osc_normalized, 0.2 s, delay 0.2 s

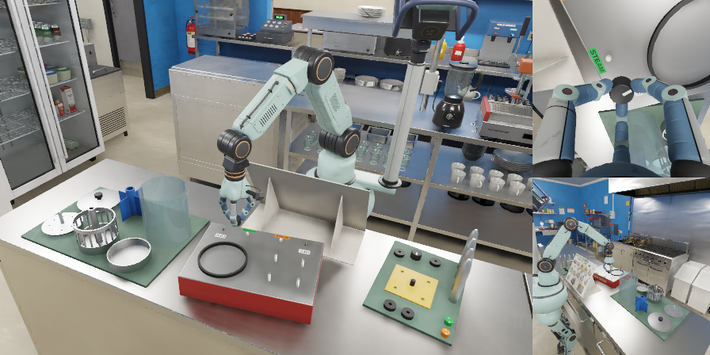R 467 -194 151, 0 1 -100, 77 -64 -1, 26, tips 0 -20 145, 18 11 145, -18 11 145. Base. Camera 1302 254 852, -80 -33 -50, -40 91 3

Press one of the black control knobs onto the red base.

[0.007, -0.056, 0.003, 0.003, -0.013, -0.079, 0.84, 0.000, 0.000, 0.000, 0.000, 0.000, 0.000, 0.000, 0.000, 0.000, 0.000, 0.000, 0.000]
